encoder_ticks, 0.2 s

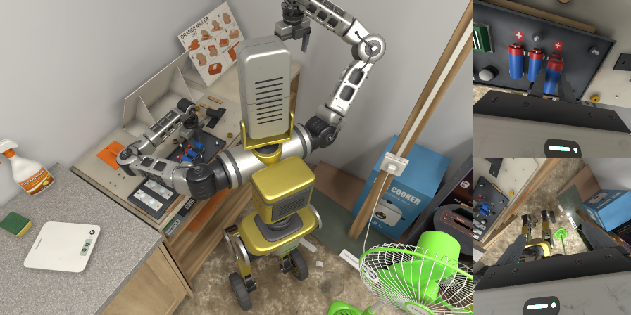R joints 164 43 -122 89 -39 116 -137, 317 -250 438, 0 0 -100, 0 -100 0, 110. L joints 77 41 -76 112 -97 98 99, 404 144 72, 0 -1 -100, 50 -86 1, 25. Torso joints 377. Base. Camera -504 320 1088, 58 -23 -78, -43 -90 -6
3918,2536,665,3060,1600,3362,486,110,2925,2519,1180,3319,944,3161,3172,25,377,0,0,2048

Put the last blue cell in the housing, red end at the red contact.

3919,2536,666,3060,1601,3363,486,110,2920,2521,1179,3320,939,3157,3175,0,377,0,0,2048
